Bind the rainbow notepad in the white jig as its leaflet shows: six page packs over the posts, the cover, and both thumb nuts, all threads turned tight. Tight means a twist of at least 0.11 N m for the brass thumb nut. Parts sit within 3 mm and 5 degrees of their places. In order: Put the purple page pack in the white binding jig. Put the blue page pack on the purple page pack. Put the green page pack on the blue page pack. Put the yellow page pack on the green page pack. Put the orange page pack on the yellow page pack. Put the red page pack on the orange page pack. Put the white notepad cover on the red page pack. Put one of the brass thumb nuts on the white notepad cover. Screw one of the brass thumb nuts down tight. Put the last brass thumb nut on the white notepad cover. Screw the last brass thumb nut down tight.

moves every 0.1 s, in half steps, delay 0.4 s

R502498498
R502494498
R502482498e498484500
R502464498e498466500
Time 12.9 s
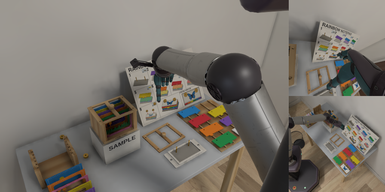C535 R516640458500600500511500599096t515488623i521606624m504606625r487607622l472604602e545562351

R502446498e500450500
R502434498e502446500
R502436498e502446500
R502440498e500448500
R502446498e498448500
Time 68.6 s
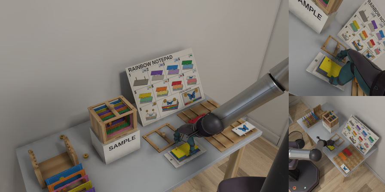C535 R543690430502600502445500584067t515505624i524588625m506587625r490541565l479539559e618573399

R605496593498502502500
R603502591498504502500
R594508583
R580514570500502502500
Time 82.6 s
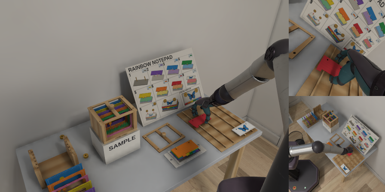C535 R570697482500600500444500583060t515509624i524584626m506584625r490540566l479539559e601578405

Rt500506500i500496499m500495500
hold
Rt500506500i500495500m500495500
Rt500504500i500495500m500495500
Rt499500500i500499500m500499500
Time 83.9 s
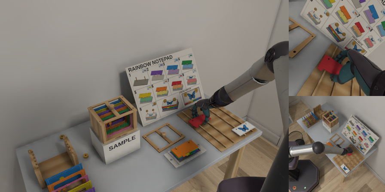C535 R569698482500600500444500583047t515516624i524578625m506578625r490540563l479539557e601578405

R500470498
hold
hold
hold
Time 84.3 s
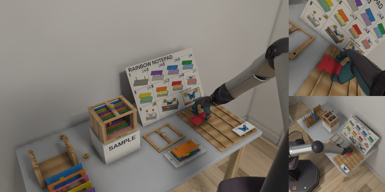C535 R570692482500600500444500583047t515516625i523577625m506578625r490541561l478540555e600574404

R499482492
R494466483
R483454460
R470456437
R456466411500502500500
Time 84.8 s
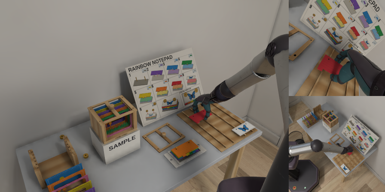C535 R569691482500600500444500583047t515516625i523577625m506578625r490541561l478540555e599572403

R448478394
R442490383498502500500
R442496379
R439500377
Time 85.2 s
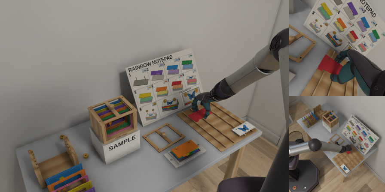C535 R566684475500600501444500583047t515516625i523577625m506578625r490541561l478540555e601563398

R440500381e566524493
R446506392500500502500e551534501
R453510405e533536508
R464518426e518538514
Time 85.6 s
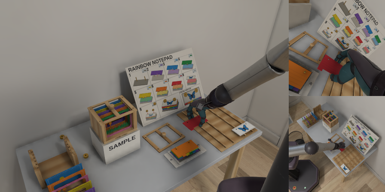C535 R557682458500600500445500584047t515516625i523577625m506578625r490541561l478540555e610561395

R473524447500502500500e511542519
R484526468
R492524483
R497514492
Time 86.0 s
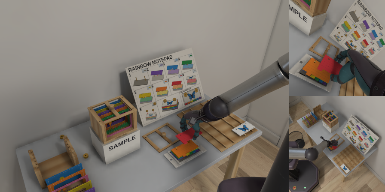C535 R547683437500600500445500584047t515516625i523577625m506578625r490541561l478540555e620567395

hold
hold
R502500498
hold
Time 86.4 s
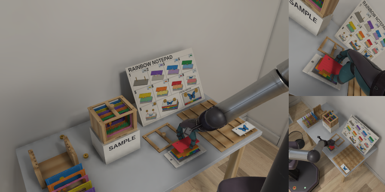C535 R544688432500600500446500584047t515516625i523577625m506578625r490541561l478540555e621573398

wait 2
R502502498
R502506498
R502508498
R502506498
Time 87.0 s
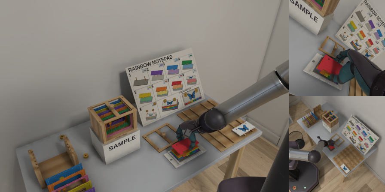C535 R544689432500600500446500584047t515516625i523577625m506578625r490541561l478540555e621573398

R501504496
R501504496
R503504496
R504502499
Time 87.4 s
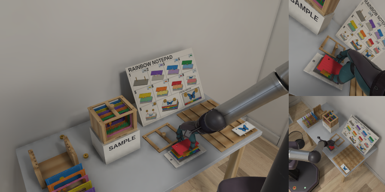C535 R544690432500600500446500584047t515516625i523577625m506578625r490541561l478540555e622574398

R502502502
R501502504
R496502503
R496502499t501505499i501498499m500498499r500501499
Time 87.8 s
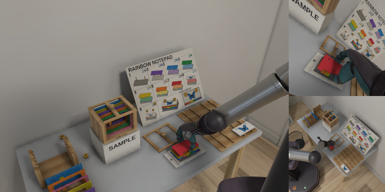C535 R544691431500600500446500584047t515516625i523578625m506578626r490541561l478540555e622575399

R497500496
R501500496
hold
hold
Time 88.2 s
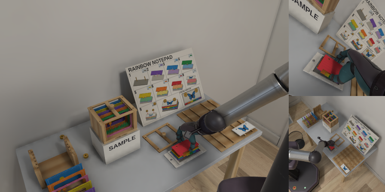C535 R544691432500600500446500584047t515515625i523577625m506577626r490541561l478540555e622576399

hold
R501500496
hold
R502502498
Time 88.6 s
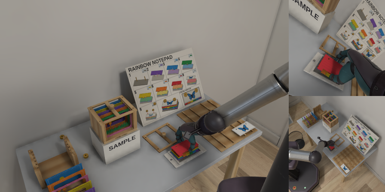C535 R544691432500600500446500584047t516516624i524578625m506578625r490541560l478540555e622576399

R502502502
R502504500
R499502494
R501502496
R502502500
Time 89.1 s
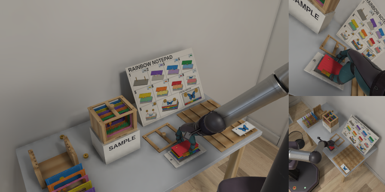C535 R544692431500600500446500584047t516516624i524578625m506578625r490541560l478540555e622577399

R502504502
R502504500
hold
hold
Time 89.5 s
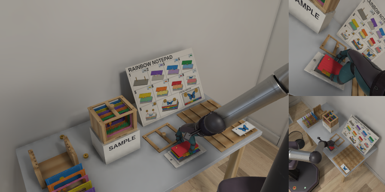C535 R544692431500600500446500584047t516516624i524578625m506578625r490541560l478540555e622577399

R500500498
hold
hold
hold
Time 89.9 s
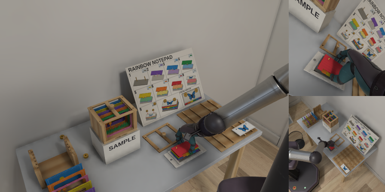C535 R544693432500600500446500584047t516516624i524578625m506578625r490541560l478540555e622578400

R502498498t500502500i500499500m500499500
Rt499500500i500499500m500499500
Rt500498500i500502500m500502500
Rt500496500i500505500m500505500
Rt500496500i500505500m500505500
Rt500496500m500504500r500500502l500500501
Ri500502500r500499503l500500502
Rr500498503
R502490498r500499503l500500502
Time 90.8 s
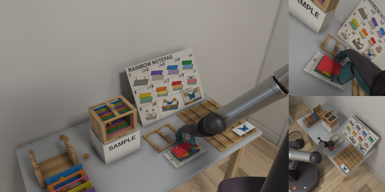C535 R544693432500600500446500584053t515513624i524581625m506581625r490541560l478540555e622578400

R502474498i499500500
R510456503r500500502e503454479
R525442509l501500501e508438467
R553446521l501499501
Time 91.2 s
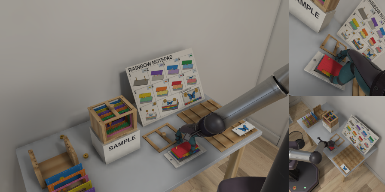C535 R544693432500600500446500584059t515510624i524583625m506584625r490540563l478540557e622578400

R581458534
R605474545
R616486551
R618494551
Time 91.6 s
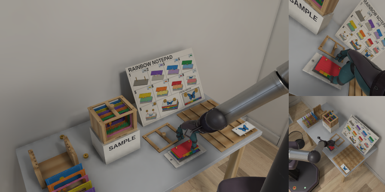C535 R546686433500600500446500584059t515510624i524584625m506584625r490540566l479540559e623569395

R618498551
R618498551
R618498551
R618498551
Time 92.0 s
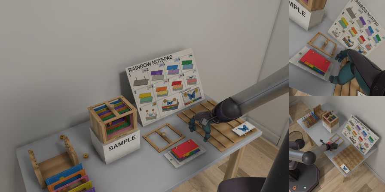C535 R561682439500600500446500584059t515510624i523584625m506584625r490540566l479539559e627563389

R617500549
R617500549e508506501
R617504549e507514507
R609508548e509522511
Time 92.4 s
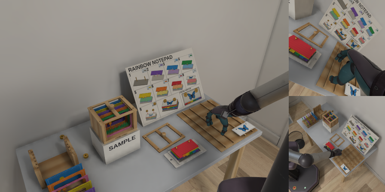C535 R581682449500600500446500584059t515510624i523584625m506584625r490540566l479539559e632560384

R596514542
R579520534
R558528525
R538528515
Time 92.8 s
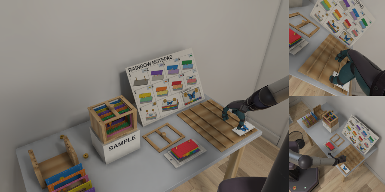C535 R603682459500600500446500584059t515510624i523584625m506584625r490540566l479539559e635562384

R519526508
R508518501
R502510500
hold
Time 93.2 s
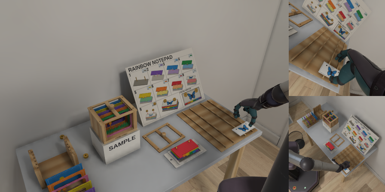C535 R617686465500600500446500584059t515510624i523584625m506584625r490540566l479539559e637568386

R500500498500498500500
hold
hold
hold
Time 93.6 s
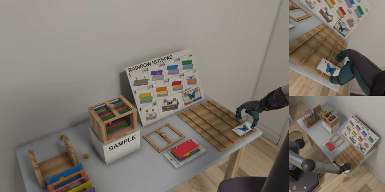C535 R618689465500600500446500584059t515510624i523584625m506584625r490540566l479539559e638571387

R498510498
R498520498
R498530498
R500530500
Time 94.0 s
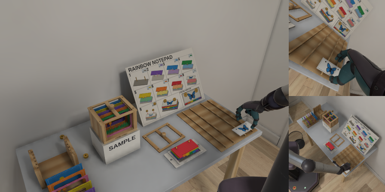C535 R618690465500600500445500584059t515510624i523584625m506584625r490540566l479539559e638571387

R500530498
R500524500
R500520498
R500514498
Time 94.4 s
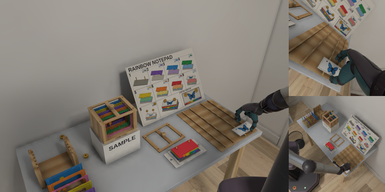C535 R618694465500600500445500584059t515510624i523584625m506584625r490540566l479539559e640574388

hold
hold
hold
hold
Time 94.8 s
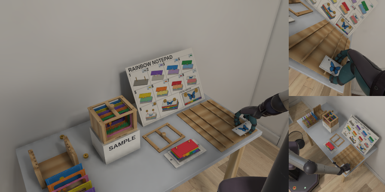C535 R618698466500600500445500584059t515510624i523584625m506584625r490540566l479539559e640577389

Rt500506500i500494500m500495500
hold
Rm500495500
Rt500504500i500496500m500495500
Rt500501500i500499500m500499500
Rt500504500r500501498l500500498
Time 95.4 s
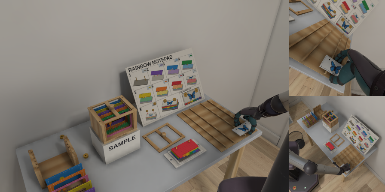C535 R618698466500600500445500584054t515512624i523580625m506581625r490540566l479539559e641578389

Rt500505500i500499501m500499500r500500497
R500494498l500500497
R500488498i500497500m500497500r500500497l500501498
R500476498i500496499l500501498
R500468498t500504499m500497499
